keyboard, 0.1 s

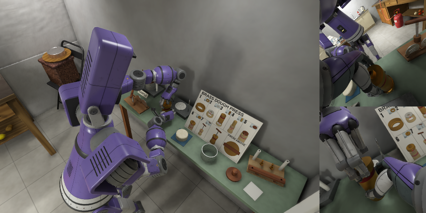R 34 954 900, -13 53 84, 99 0 16, 54, tips 14 13 124, 23 82 125, 6 82 125, -10 43 56. L 33 883 905, 0 100 0, 69 0 72, 69, tips 14 -3 124, 24 -88 125, 6 -87 125, -11 -43 55. Base. Camera 1854, -1 71 70, 100 1 0

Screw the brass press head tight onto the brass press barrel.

R> x15 L> z10 thumb 1 2 0 index 0 -3 0 middle 0 -4 0 ring 0 1 3
